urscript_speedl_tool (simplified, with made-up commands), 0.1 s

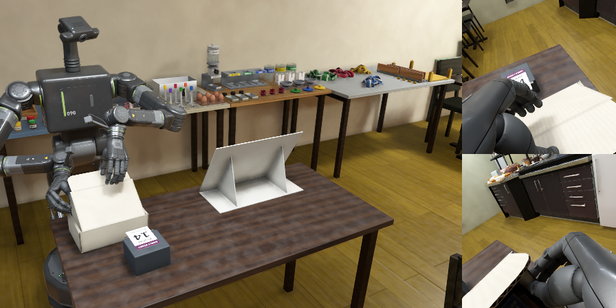R -541 766 1268, 69 52 -51, -56 -7 -83, 0, tips 14 38 124, 21 54 125, 4 52 126, -12 47 120, -27 50 109. L -425 678 1332, -30 94 -17, -50 -1 86, 60, tips 16 -9 125, 21 -85 125, 4 -85 125, -12 -85 122, -27 -88 109. Base. Camera 885, 1 40 92, 100 -3 0

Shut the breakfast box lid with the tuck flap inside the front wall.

right: speedl(in_tool([0.000, 0.000, 0.000, 0.00, 0.00, 0.00]), a=5)
right: rq_move(254)
right: set_thumb([0.017, 0.001, 0.001])
right: set_index([0.000, 0.000, 0.000])
right: set_middle([0.000, 0.000, 0.000])
right: set_ring([0.000, 0.000, 0.000])
right: set_little([0.000, 0.000, 0.000])
left: speedl(in_tool([-0.019, 0.005, 0.053, 0.54, 0.01, 0.22]), a=5)
left: rq_move(93)
left: set_thumb([-0.009, 0.005, 0.008])
left: set_index([0.000, 0.000, 0.000])
left: set_middle([0.000, 0.000, 0.000])
left: set_ring([0.000, 0.000, 0.000])
left: set_little([0.000, 0.000, 0.000])
set_base([0.000, 0.000, 0.00])
